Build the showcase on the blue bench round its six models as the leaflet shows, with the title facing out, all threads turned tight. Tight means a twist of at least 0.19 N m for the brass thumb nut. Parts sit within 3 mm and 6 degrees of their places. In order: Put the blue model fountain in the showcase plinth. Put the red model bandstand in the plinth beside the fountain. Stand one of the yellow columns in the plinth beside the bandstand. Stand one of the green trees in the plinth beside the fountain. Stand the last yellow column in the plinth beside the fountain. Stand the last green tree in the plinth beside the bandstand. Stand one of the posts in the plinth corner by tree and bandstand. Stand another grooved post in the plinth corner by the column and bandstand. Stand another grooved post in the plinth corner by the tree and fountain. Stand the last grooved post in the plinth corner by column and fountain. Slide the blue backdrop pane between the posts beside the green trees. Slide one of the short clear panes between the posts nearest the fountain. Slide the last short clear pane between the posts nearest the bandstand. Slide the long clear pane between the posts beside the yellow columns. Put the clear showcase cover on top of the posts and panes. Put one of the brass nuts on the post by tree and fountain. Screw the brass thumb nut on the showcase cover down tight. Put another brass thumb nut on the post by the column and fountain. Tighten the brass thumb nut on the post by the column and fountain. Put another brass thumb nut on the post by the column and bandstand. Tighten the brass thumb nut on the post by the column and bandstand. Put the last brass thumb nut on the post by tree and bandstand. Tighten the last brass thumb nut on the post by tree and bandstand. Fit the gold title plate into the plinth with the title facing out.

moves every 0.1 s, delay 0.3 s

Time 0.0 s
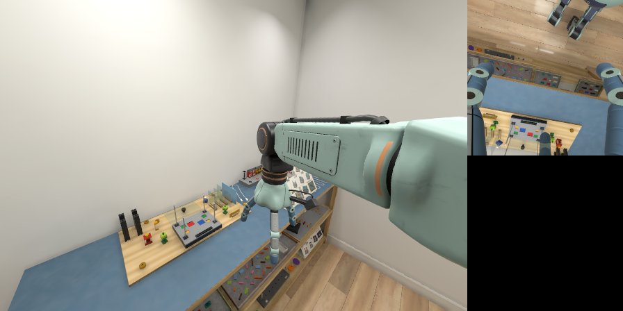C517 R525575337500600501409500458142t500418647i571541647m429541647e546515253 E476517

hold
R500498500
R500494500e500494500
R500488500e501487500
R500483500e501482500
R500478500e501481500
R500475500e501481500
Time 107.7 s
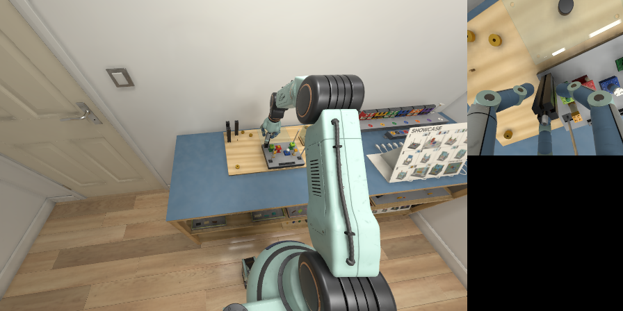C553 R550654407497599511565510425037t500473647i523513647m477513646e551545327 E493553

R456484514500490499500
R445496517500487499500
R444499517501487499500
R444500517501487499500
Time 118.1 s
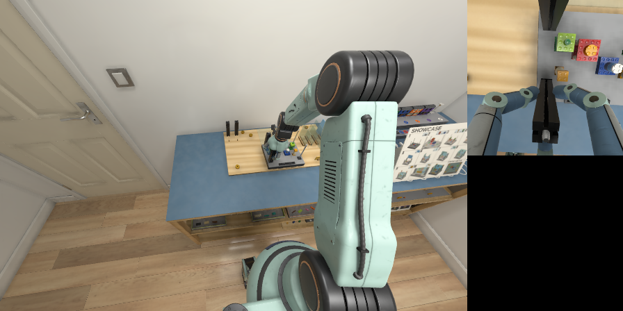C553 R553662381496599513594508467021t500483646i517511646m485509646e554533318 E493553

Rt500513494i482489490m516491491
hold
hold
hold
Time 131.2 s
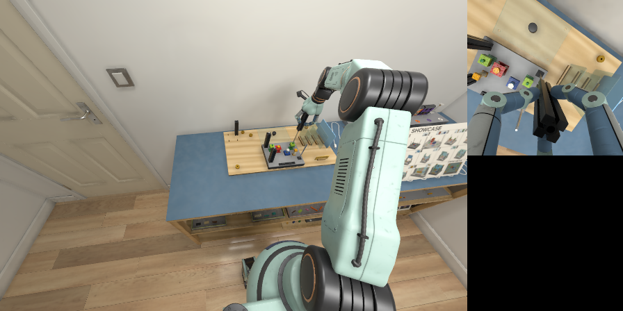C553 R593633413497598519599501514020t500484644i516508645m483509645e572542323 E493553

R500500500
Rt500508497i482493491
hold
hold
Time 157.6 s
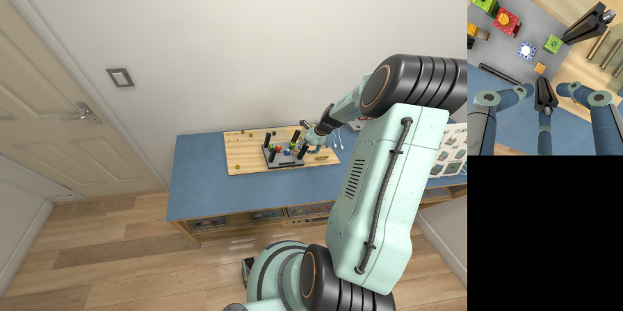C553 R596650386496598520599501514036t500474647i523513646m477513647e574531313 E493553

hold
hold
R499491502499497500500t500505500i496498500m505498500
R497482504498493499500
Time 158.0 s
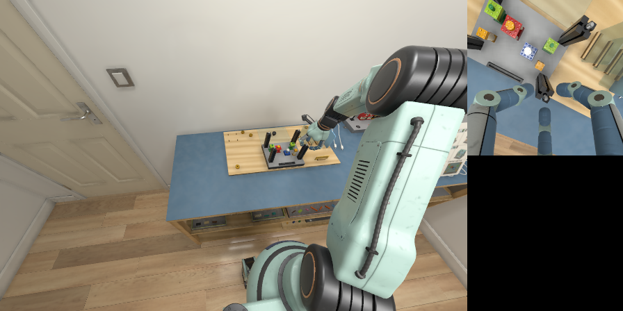C553 R596646386496598520599501514036t500474647i523513646m477513647e573530311 E493553

R493483507498485497500
R490490511497476495500t500504498i495497498m506497497
R488496514495471494500t500501500i499499500m501500500
R486499515494468495500t500499500
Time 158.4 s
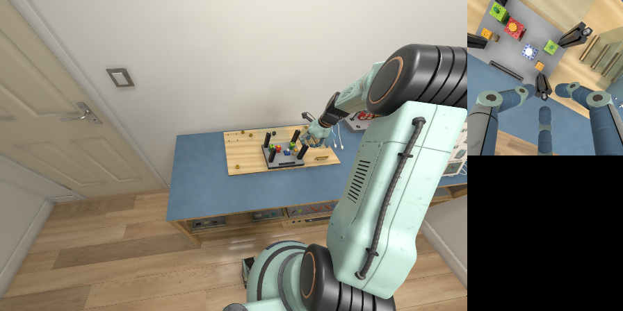C553 R595641387496598518598500522029t500478647i520511646m481511647e572528311 E493553

R486500514494468496500m498501501
R487500514495468496500
R488500513495471497500
R489500512496475499500
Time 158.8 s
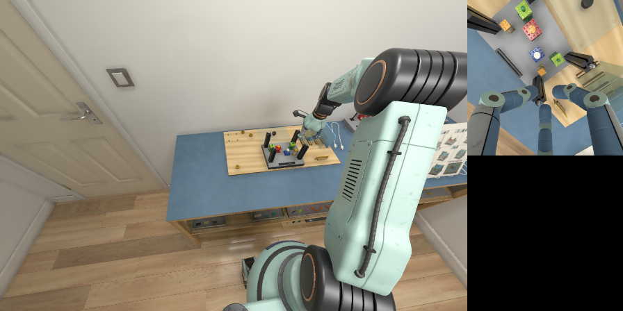C553 R589639392498600509579496562025t500479646i518510646m483510647e569533316 E493553

R492501509497481499500
R494500506497487499500
R497500503498493500500
hold
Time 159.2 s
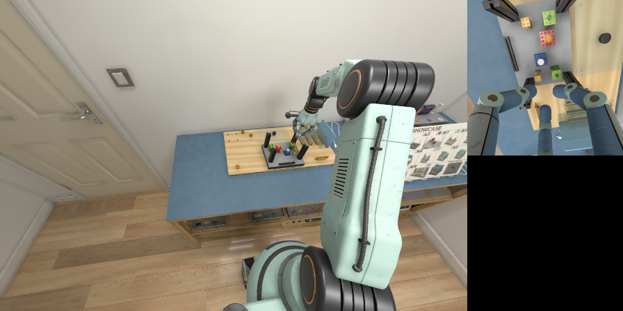C553 R585639398500600502547499588026t500478646i518510646m482511647e567539321 E493553

hold
hold
hold
B500498500
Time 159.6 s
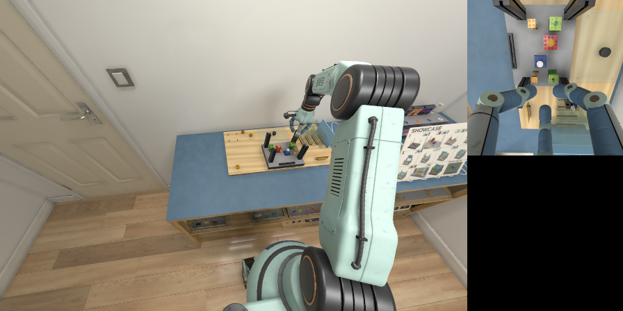C553 R583639399500600499538501592027t500478646i518510646m482511647e567540322 E493553

B500495500
B500491500
B500486500
B500483500
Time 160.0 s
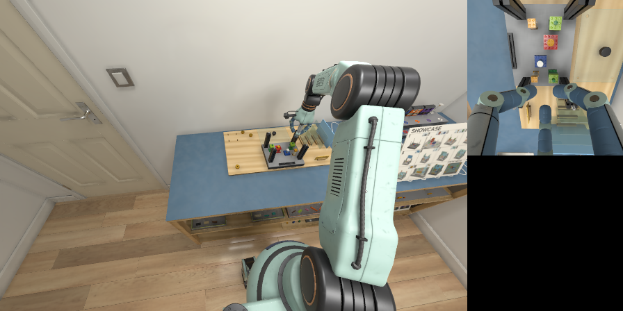C553 R584639399500600499539500592027t500478646i518510646m482511647e567540322 E493553

B500479500
B500476499
B500474499
B500471500
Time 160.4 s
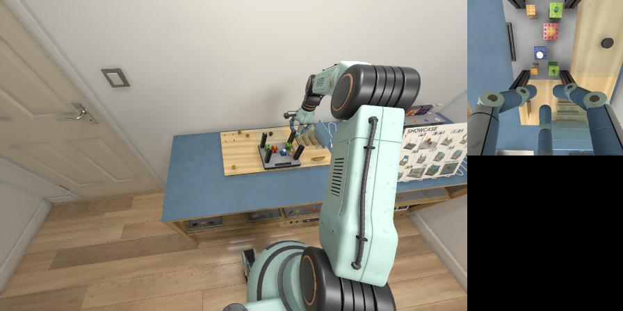C553 R584639399500600499539500592027t500478646i518510646m482511647e567540322 E493553

B500468500
B500466500
B500465499
B500464499
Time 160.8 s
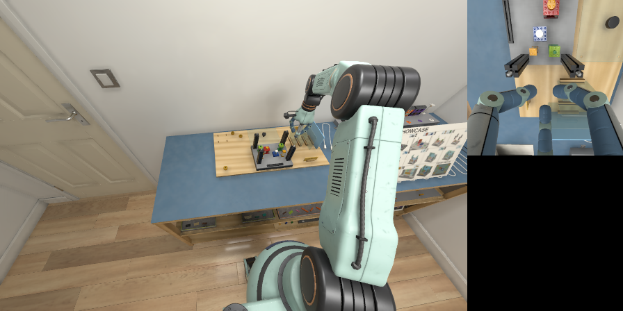C553 R584639399500600499539500592027t500478646i518510646m482511647e567540322 E493553

B500463500
B500462500
B500462500
B500462499
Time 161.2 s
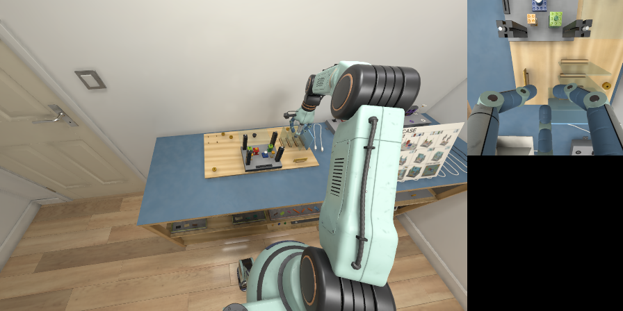C553 R583639399500600499539500592027t500478646i518510646m482511647e567540322 E493553

B500463499
B500464500
B500465500
B500467500
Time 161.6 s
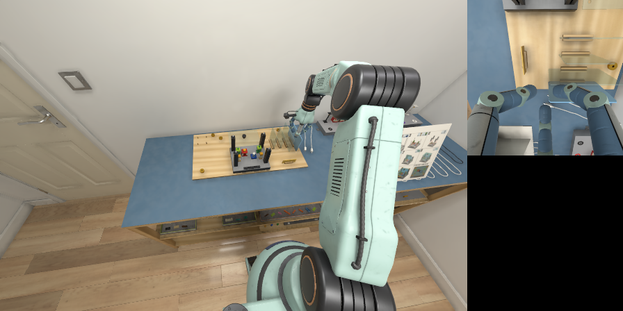C553 R583639399500600499539501592027t500478646i518510646m482511647e566540322 E493553

B500470499
B500472499
B500475500
B500477500
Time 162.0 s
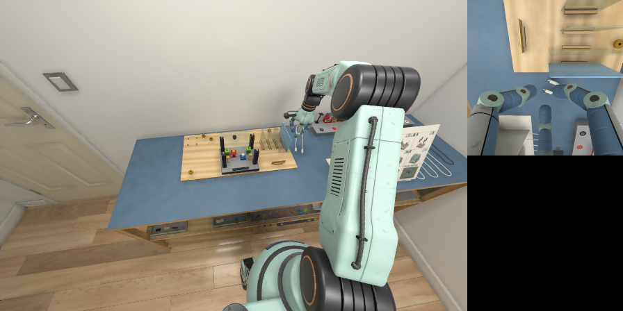C553 R583639399500600499539501592027t500478646i518510646m482511647e566540322 E493553

B500480500
B500484500
B500488500
B500492500
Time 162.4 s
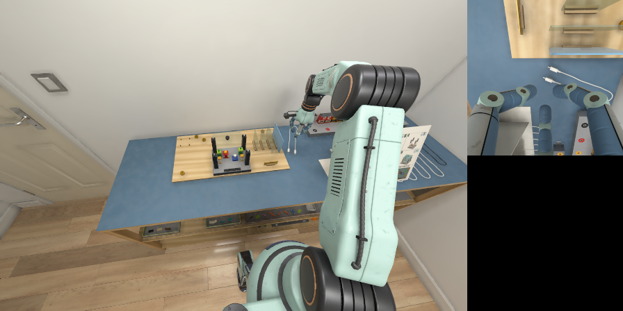C553 R583639399500600499539501592027t500478646i518510646m482511647e566540322 E493553

B500495500
hold
hold
hold
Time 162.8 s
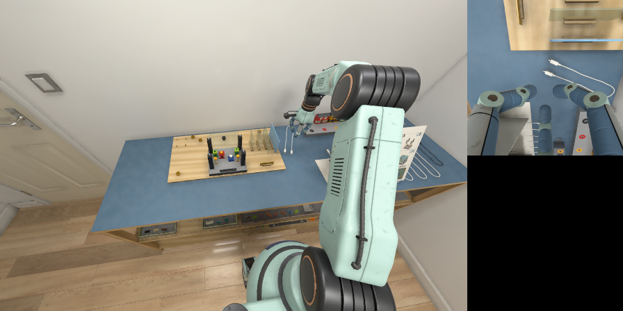C553 R583639399500600499539501592027t500478646i518510646m482511647e567540322 E493553

R489500509
R478500519
R467501529
R461503534501499500500
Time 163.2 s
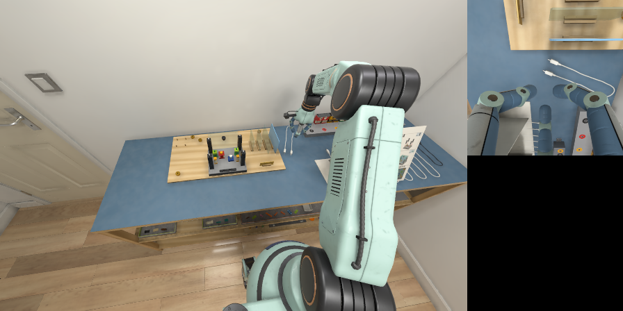C553 R582639400500600499539501592027t500478646i518510646m482511647e566541324 E493553

R461513533
R468521527
R481524517
R491523508
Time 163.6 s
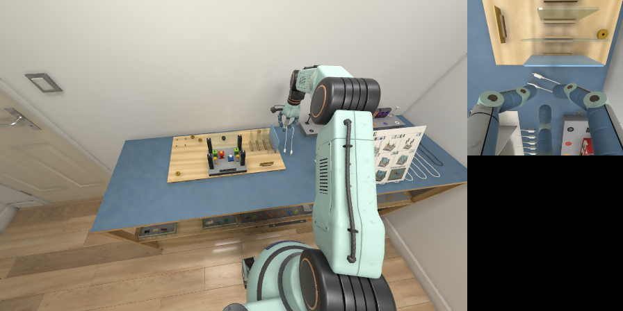C553 R566641413500600500538500592027t500478646i518510646m482511647e559553331 E493553

R497514502
R500504500
hold
hold
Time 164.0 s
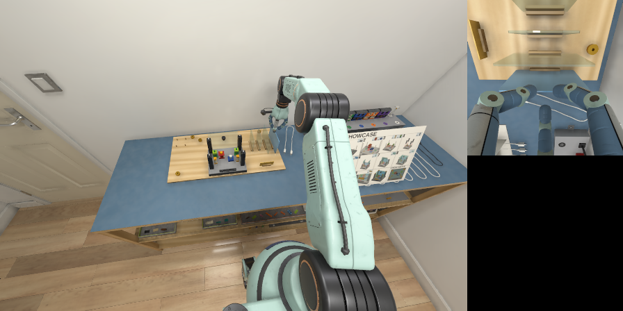C553 R561650418500600500538500593027t500478646i518510646m482511647e556562336 E493553

R502508500
R503517499
R502523499
R501524500
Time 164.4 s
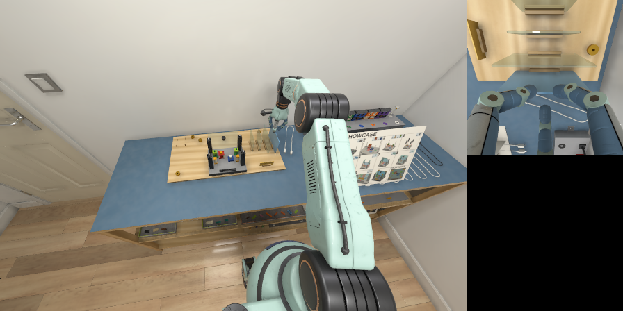C553 R561651418500600500538500593027t500478646i518510646m482511647e557562336 E493553

R500521500
R500514500
R500508500
hold
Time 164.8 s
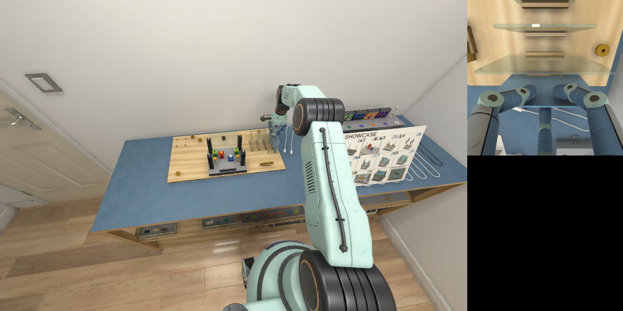C553 R562661418500600500538500592027t500478646i518510646m482511647e557567337 E493553

hold
hold
Rt500504500i496498500m504497500
hold
Rt500504500i496498500m504497500
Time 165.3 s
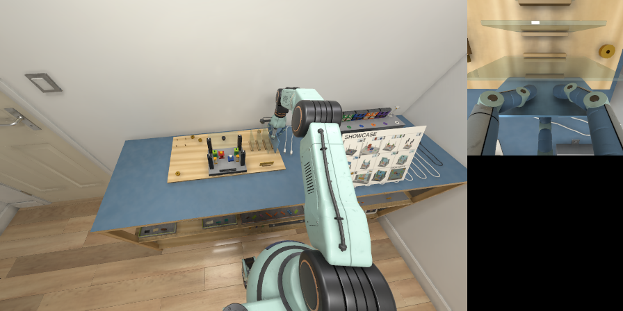C553 R562663418500600500538500592027t500478646i518510646m482511647e557568338 E493553

Rt500504500i496498500m505498500
Rt500504500i496498500m505498500
Rt500504500i496498500m505498500
Rt500504500i496498500m505497500
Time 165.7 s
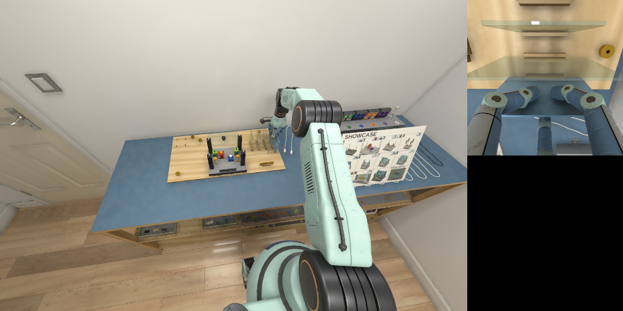C553 R562663418500600500538500592017t500483646i514508646m486508647e557568338 E493553

Rt500504500i496498500m505497500
Rt500504500i496497500m501499500
Rt500505500i500500499
Rt500505500
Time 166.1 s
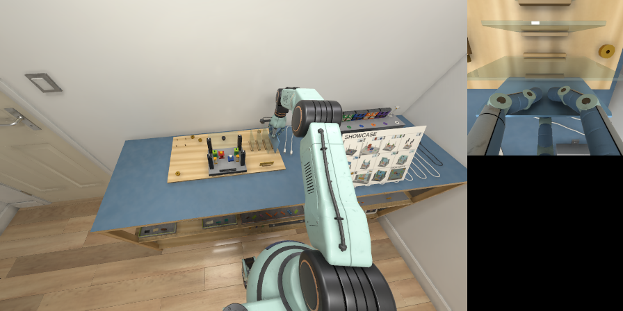C553 R562663418500600500538500592008t500488646i510506647m491506647e557568338 E493553

Rt500506500i501501500
Rt500503498i497499499m505497497
Rt500508495i489494494m513492492
Rt500513491i482490488m520488486
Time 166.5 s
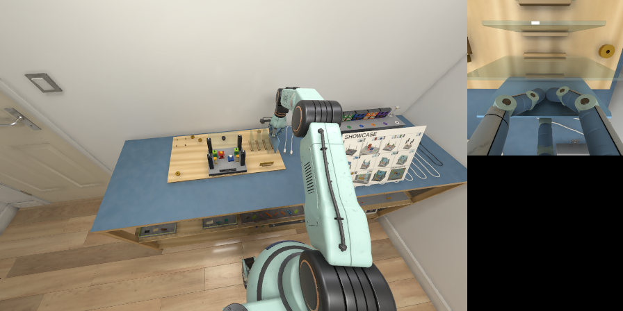C553 R562663418500600500538500592005t500492647i510505646m490506648e557568338 E493553

Rt500515491i482490488m522487485
Ri483491488
hold
Rm520487486
hold
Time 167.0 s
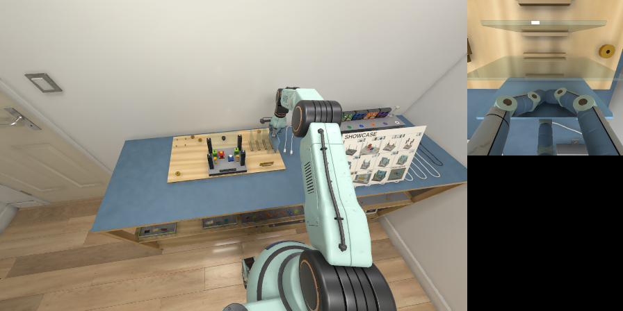C553 R562663418500600500538500592000t500493646i506503644m492506646e557568338 E493553

hold
R500495500
R500489500
R500484500
R500482499
R500483499
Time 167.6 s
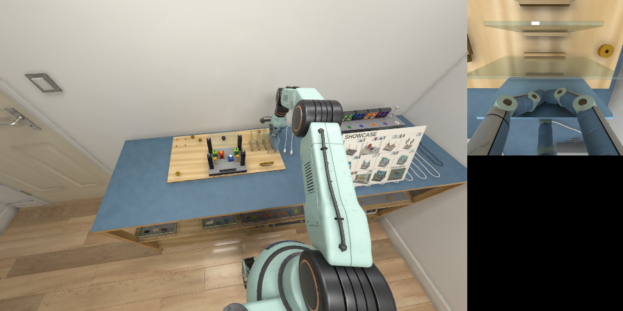C553 R562661418500600500538500592000t500493646i506503644m492506646e557567337 E493553

R500486500
R500492501
R500497500
hold
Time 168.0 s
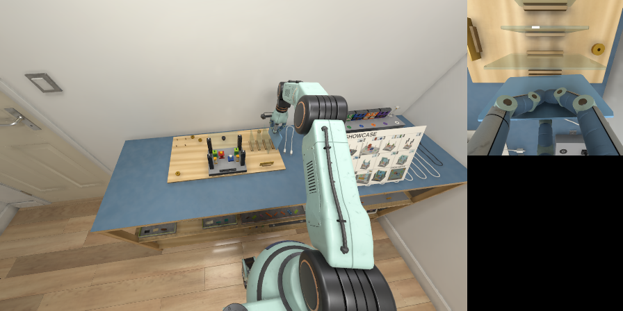C553 R562654418500600500538500592000t500493646i506503644m492506646e557563336 E493553

hold
R500487500
R500472501
R499458500500499500500
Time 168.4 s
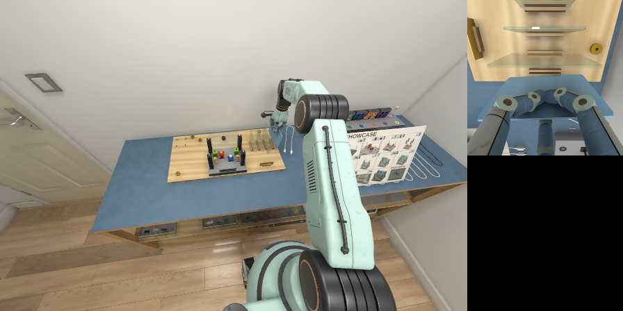C553 R562653418500600500538500592000t500493646i506503644m492506646e557562336 E493553

R495451499499497500500
R482450495500489500500
R467456491501480499500
R453468487501473499500
